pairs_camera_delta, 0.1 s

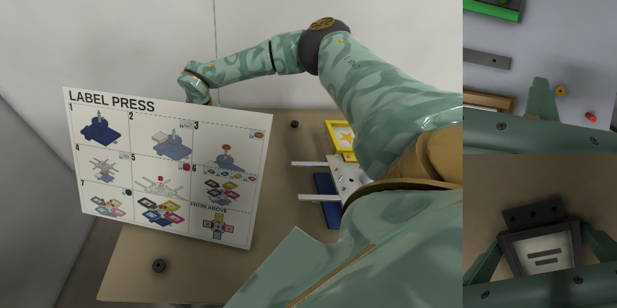R -87 -47 676, 0 65 76, -99 10 -9, 110. L -562 388 91, -43 58 70, 4 -76 65, 0. Base. Head -43 49. Camera 493, 0 -65 -76

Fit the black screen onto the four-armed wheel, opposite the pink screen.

R: position x=+0 y=+1 z=+0 grip=-15 | L: grip=+1 | base forward=+0 left=+0 turn_left=+0.0 | head pan=+0.1 tilt=+0.0
